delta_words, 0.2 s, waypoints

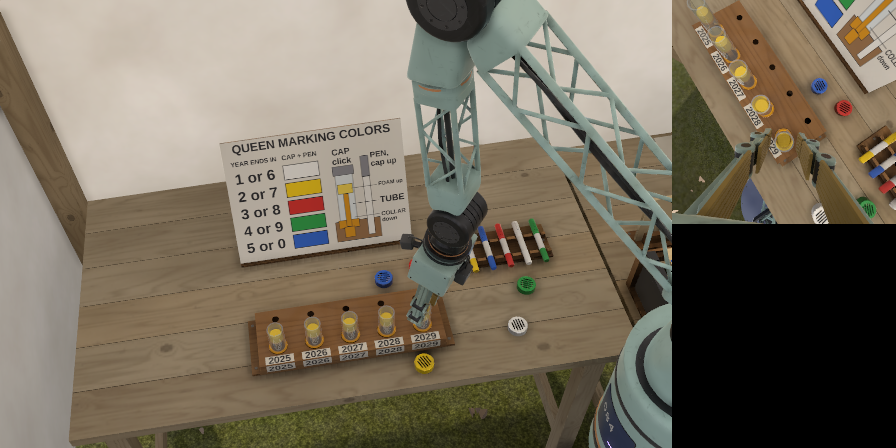R 102 1431 943, -15 99 9, 54 0 84, 49. Base. Camera 1540, -5 77 64, 100 6 0

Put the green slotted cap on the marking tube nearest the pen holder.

R up 25 tipaway 0 open 8 B500500500
